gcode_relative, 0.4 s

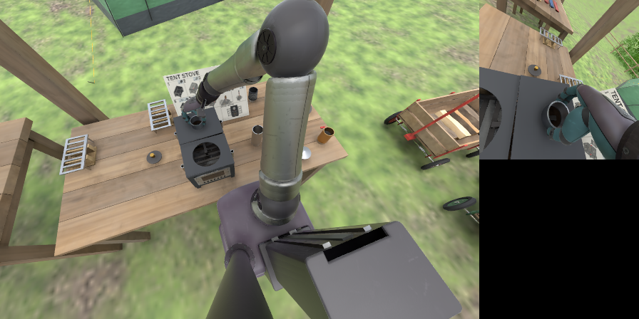R 513 167 222, 1 -1 -100, 50 87 0, 50, tips 15 14 124, 24 79 125, 7 79 124, -10 43 56, -22 42 51. Base. Camera 0 134 801, 41 -14 -90, -32 -95 0

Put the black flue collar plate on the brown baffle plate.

G91 G1 X0.1 Y0.3 Z8.2 A0.1 B0.0 C-1.1 S35.0
